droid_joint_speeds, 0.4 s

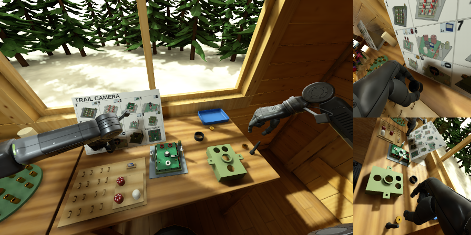R joints 9 75 13 95 107 -89 -53, 376 -450 173, 0 1 -100, 49 87 1, 23, tips 15 20 125, 15 73 126, 6 44 74, -10 40 66, -21 39 59. L joints 85 37 -93 103 51 -104 121, 502 215 80, 1 -1 -100, -54 -84 0, 15, tips 15 -25 124, 15 -66 125, 6 -44 64, -10 -41 57, -21 -41 52. Torso joints 293. Base. Camera 95 -19 565, 74 -17 -65, -22 -98 1

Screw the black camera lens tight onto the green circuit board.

[0.00, 0.00, 0.00, 0.01, 0.00, 0.00, 0.01, 0.76, 0.000, 0.000, 0.000, 0.000, 0.000, 0.000, 0.000, 0.000, 0.000, 0.000, 0.000, 0.000, 0.000, 0.000, 0.000, 0.55, -0.84, -0.46, -0.37, 0.99, -0.16, 1.05, 1.00, 0.000, 0.000, 0.000, 0.000, 0.000, 0.000, 0.000, -0.003, -0.001, -0.001, -0.003, -0.003, -0.001, -0.002, -0.002, -0.001, 0.000, 0.000, 0.000]
